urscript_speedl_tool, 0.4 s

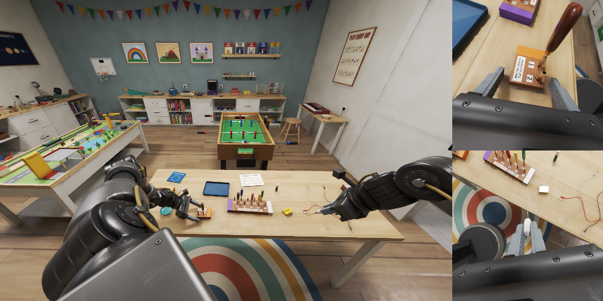R 355 460 343, -18 90 41, 79 -11 61, 13. L -157 749 538, 79 61 1, 1 0 -100, 84. Camera 770, 0 53 85, 100 0 0

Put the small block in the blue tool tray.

speedl(in_tool([0.000, 0.000, 0.000, 0.00, 0.00, 0.00]), a=5) # right
rq_move(255) # right
speedl(in_tool([-0.002, 0.000, 0.006, 0.00, 0.00, 0.00]), a=5) # left
rq_move(59) # left
